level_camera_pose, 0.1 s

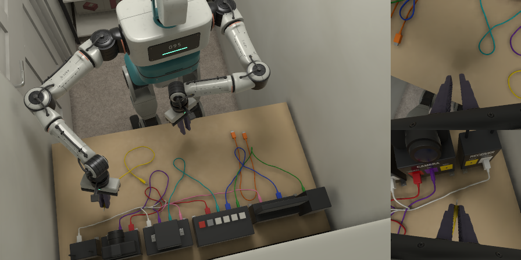R -275 1357 230, -4 95 -32, -99 1 15, 11. L 32 1360 549, 15 97 -18, -73 -1 -68, 18. Base. Camera 2255, 5 93 37, 100 -5 0
R431839307496595468401501515011 L508840387515597482427499432018 B500500500

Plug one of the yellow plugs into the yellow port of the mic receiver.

R422840297502594467400500492000 L508840387515597483427499432018
